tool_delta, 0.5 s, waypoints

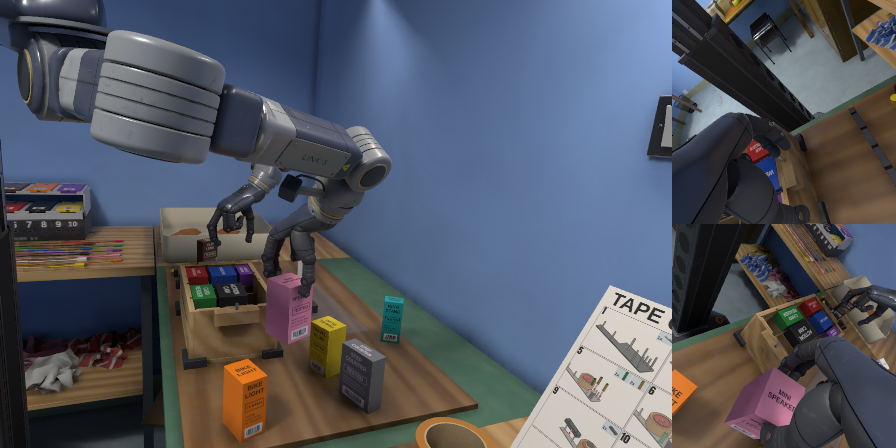R -55 253 683, 1 100 -1, -74 1 68, 51, tips 15 13 124, 24 79 125, 6 79 126, -9 41 58, -21 40 53. L -230 292 1067, 0 100 1, 87 -1 50, 62, tips 15 -8 125, 23 -85 125, 7 -85 125, -10 -40 66, -21 -40 59. Base. Camera 462, 2 22 98, 100 -8 0

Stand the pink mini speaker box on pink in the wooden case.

R494584466507500440485t500512499i500494499m500494499r499502498l500501499 L616500504501499481501t500500500i500499500m500500500r500499499l500500500
